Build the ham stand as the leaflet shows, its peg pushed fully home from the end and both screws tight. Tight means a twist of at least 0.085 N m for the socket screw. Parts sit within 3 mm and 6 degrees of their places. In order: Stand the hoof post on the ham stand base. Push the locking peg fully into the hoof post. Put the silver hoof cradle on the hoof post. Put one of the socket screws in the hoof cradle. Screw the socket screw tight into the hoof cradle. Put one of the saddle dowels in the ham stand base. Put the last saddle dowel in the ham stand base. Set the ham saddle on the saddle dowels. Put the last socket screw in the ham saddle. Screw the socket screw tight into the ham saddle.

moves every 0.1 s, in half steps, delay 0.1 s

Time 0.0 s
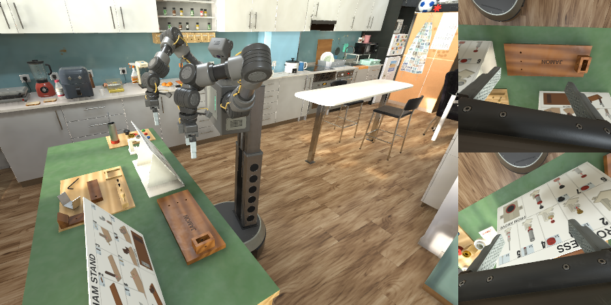C529 R402619551500600500533500406110e421519609 L464615459500600500533500406110e525529455

hold
R500482500
R500454500
R500430500
R500424502
R502444502
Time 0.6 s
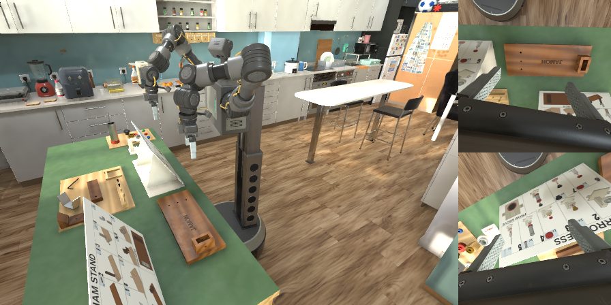C529 R402609551500600500533500406110e423516611 L464615459500600500533500406110e525529455

R500472500
R500494500
hold
hold
hold
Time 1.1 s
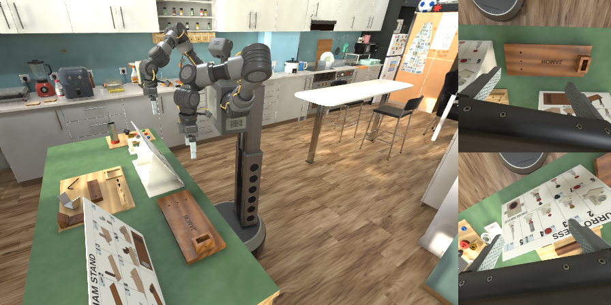C529 R402604551500600500533500406110e426513613 L464615459500600500533500406110e525529455

R502500502
R506502499497502496500
R511504496496506491500
R517504495494508487500
R523502494493512483500
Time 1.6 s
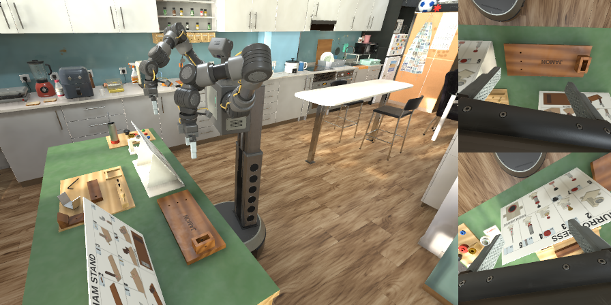C529 R404604550504600498531497405110e425514614 L464615459500600500533500406110e525529455

R527500493492514479500
R533498492491518475500
R537494491488520470500
R537488491488522466500
R533482494489526461500
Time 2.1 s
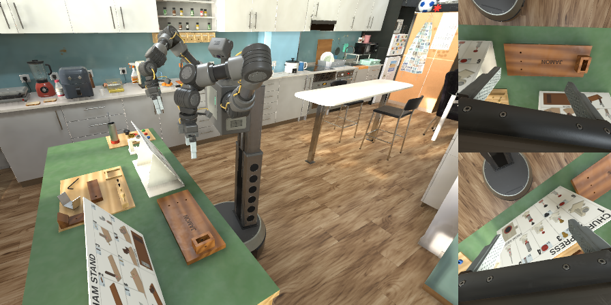C529 R412604548523596488515484402110e414518621 L464615459500600500533500406110e525529455

R532474498490530459500e423554557
R529464501490532455500
R521456506491534451500
R511448514492536447500
R498442523494538444500e427592591
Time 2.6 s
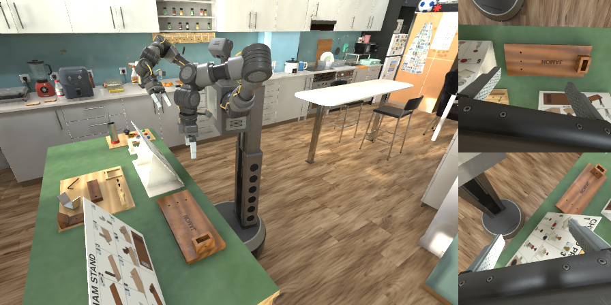C529 R419595548552580470480477405110e396531636 L464615459500600500533500406110e525529455

R484438534495540442500e434602596
R468436545499542439500e446608604
R456436557500542437500e460612611
R442438572502544435500e475616617
R433444586504544434500e491616624
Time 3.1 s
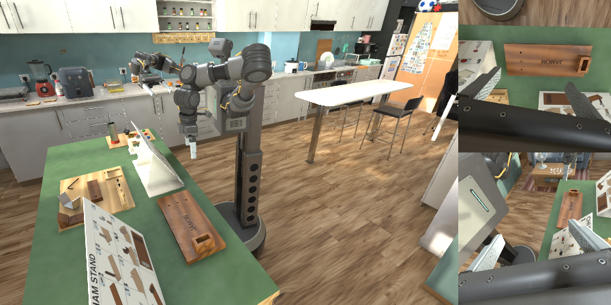C529 R412579558569547446440497420110e381556661 L464615459500600500533500406110e525529455

R423452602506544434500e509614626
R420462615510544433500e526610629
R420472627512542435500e544598628
R426480638514542434500e565588628
R434486647516544434500e579576632
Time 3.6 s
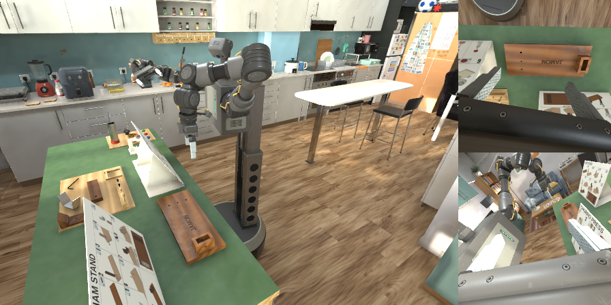C529 R392569586560514421425542450110e385583693 L464615459500600500533500406110e525529455

R448490648519542437500e594550625
R460492648521542439500e607526618
R476492645524542441500e620508610
R490492632526540442500e622486595
R504492617528538444500e621464581
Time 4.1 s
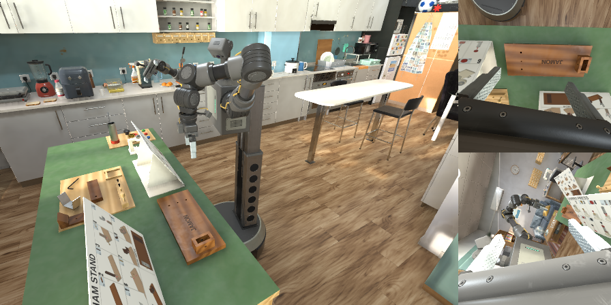C529 R381567623531505405447584487110e410594724 L464615459500600500533500406110e525529455

R505500601532540445500
R499520584537542448500e608434547
R487546570542544453500e589424530
R479568561545542459500e568420514 L500500500
R476576557548540463500e553412502
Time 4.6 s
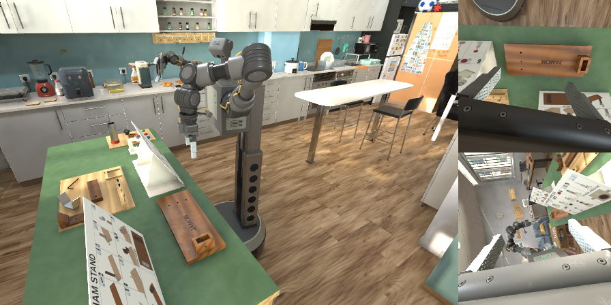C529 R380573646501528404492596528110e438580739 L464615459500600500533500406110e525529455

R480574557548538465500
R488570557549536467500
R494562554549532470500
R497554551550530474500e510402466
R499546547549526477500e499410460
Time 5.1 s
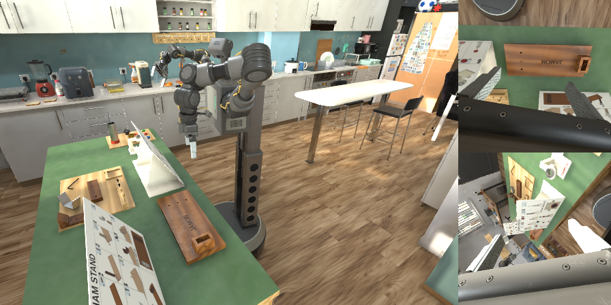C529 R377590660487566426532573560110e448558737 L464615459500600500533500406110e525529455

R502540544547524479500e492418457
R503536540545522479500e485420450
R504528534543518482500e480426447
R504522530540514484500e476436446
R502518524538512487500e474444446
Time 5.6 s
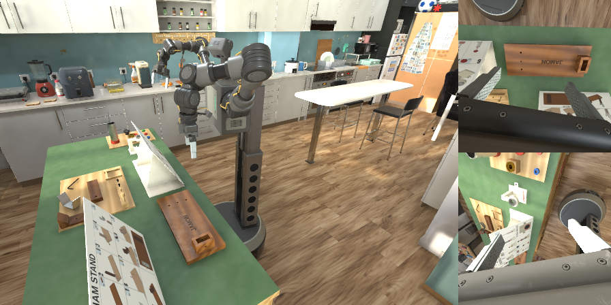C529 R377599670490591459555539574110e446537726 L464615459500600500533500406110e525529455

R502516520535510489500e472452448
R503514518533508490500e471458453
R503510516529508493500e474466456
R502508512525506493500e476472460
R501506508521504494500e477478464
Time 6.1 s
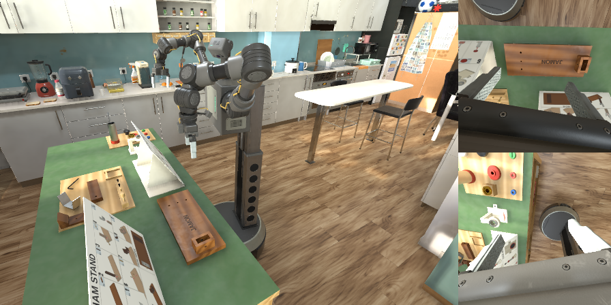C529 R378603675497599487564512576110e439526713 L464615459500600500533500406110e525529455

R501504506517502495500e480482469
R501504504514502497500
R500504502510502498500
hold
R500500502
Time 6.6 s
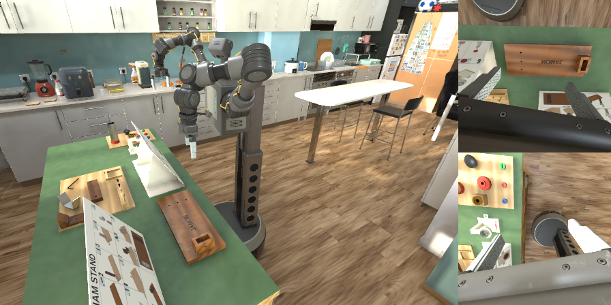C529 R378604676500600500565500576110e434521706 L464615459500600500533500406110e525529455

hold
hold
hold
B500500501
B500500505
B500500510
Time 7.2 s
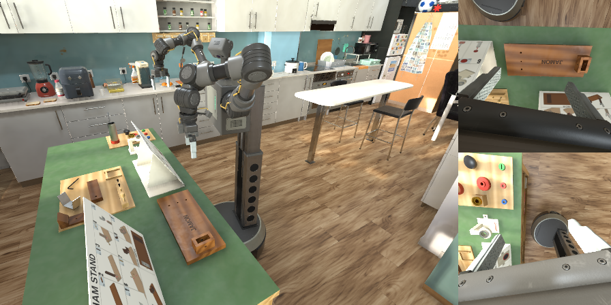C529 R378604676500600500565500576110e434521705 L464615459500600500533500406110e525529455

B501500516
B501500522
B501500528
R500500498 L502500498 B502500534
B502500538
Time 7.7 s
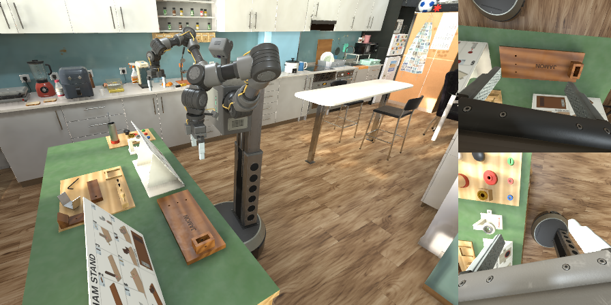C529 R372604667500600500560500580110e426521700 L473615456500600500539500408110e534529457

B502500543
R500498498 B502500547
R500498498500498500500 B502500553
L502500500 B502500558
B503500561
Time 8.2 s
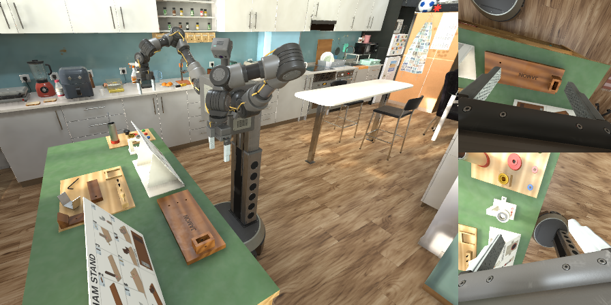C529 R361604642500600500545500589110e409521684 L496615452500600500554500416110e556529463

R502500500 B503500565
B503500568
B503500572
B504500576
L502500502 B504500579
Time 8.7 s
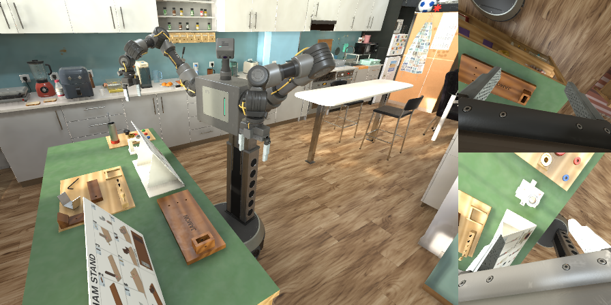C529 R352604604500600500521500598110e388521656 L531615453500600500574500432110e586529478

B504500581
B503500583
B503500584
R502498500 B504500583
B504500584
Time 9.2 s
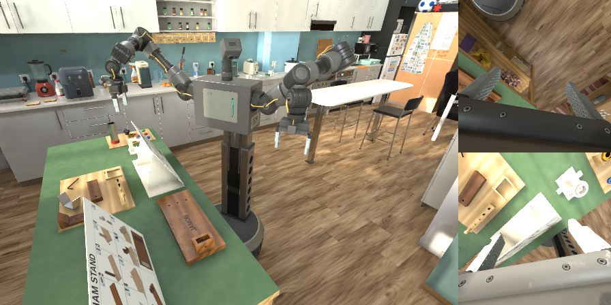C529 R355604555500600500491500600110e373521616 L571615466500600500591500458110e616529507

B504500586
B504500586
B504500586
B504500584
B504500584
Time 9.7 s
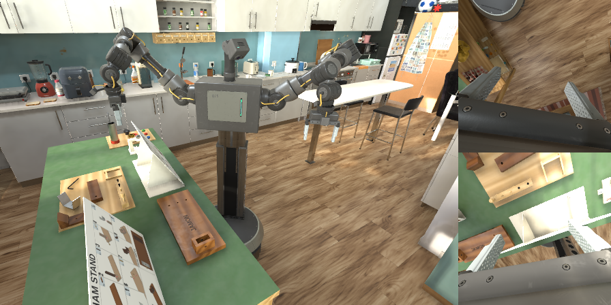C529 R374604507500600500459500591110e372521570 L607615492500600500599500489110e637529545

B504500583
B504500580
B504500578
B503500575
R498500502 B503500573
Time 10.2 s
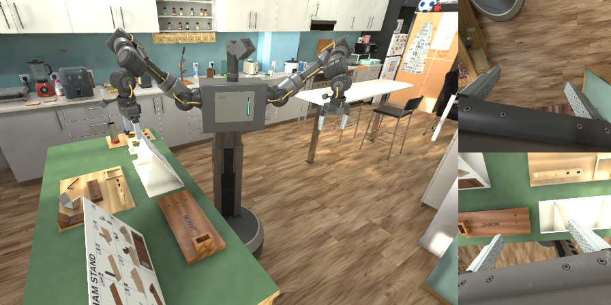C529 R405604470500600500434500575110e384521529 L632615526500600500598500520110e644529586

R498500502 B503500570
B503500565
B503500561
B503500558
R498500500 L500500498 B503500553
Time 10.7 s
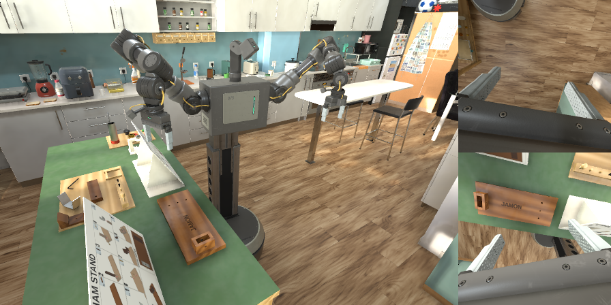C529 R439604447500600500417500555110e403521499 L644615559500600500590500544110e640529620

B502500548
B502500542
B502500538
R498500500 B502500533
B501500527
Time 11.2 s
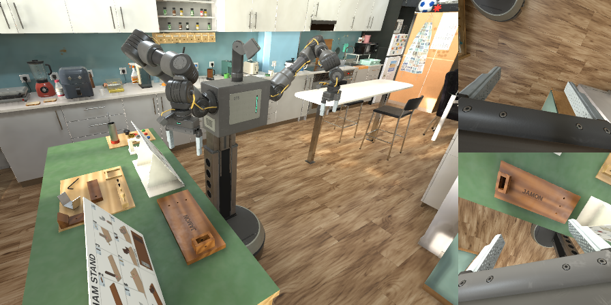C529 R465604437500600500408500540110e420521482 L647615583500600500581500559110e633529642

L500500498 B501500521
R498500500 B501500516
R496500501500502500500 L500498498 B501500511
hold
hold
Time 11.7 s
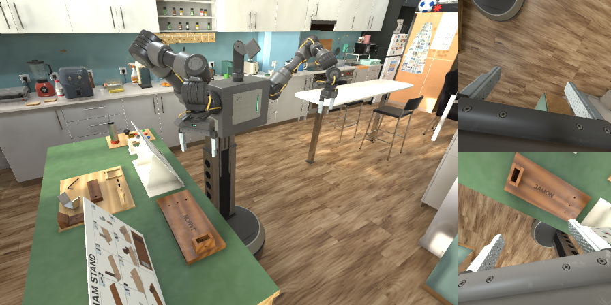C529 R476604434500600500406500533110e429521475 L647615593500600500576500565110e628529651

hold
hold
hold
hold
R474504493502506500460
